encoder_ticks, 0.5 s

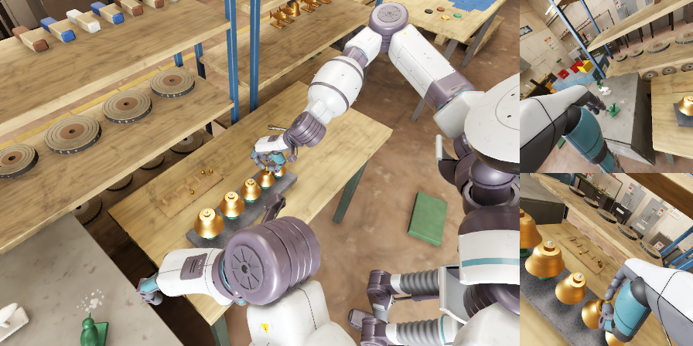R joints 136 50 -122 128 -130 69 -81, 650 -162 130, 0 2 -100, 99 -16 0, 0, tips 24 43 133, 27 71 136, 9 54 91. L joints 107 75 -44 123 75 -102 54, 593 398 437, 0 -1 -100, -97 -24 0, 119, tips 21 14 152, 30 -130 154, 6 -130 154. Torso joints 438. Base. Camera 445 544 992, 20 -61 -77, -94 -34 3
3601,2613,659,3507,564,2837,1132,0,24,43,133,27,71,136,9,54,91,3268,2899,1547,3448,2903,888,2659,119,21,14,152,30,-130,154,6,-130,154,438,0,0,2048

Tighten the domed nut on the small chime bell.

3533,2450,739,3378,840,3209,1713,0,25,50,129,29,60,131,9,53,83,3265,2900,1546,3449,2902,890,2660,119,21,14,152,30,-130,154,6,-130,154,439,0,0,2048
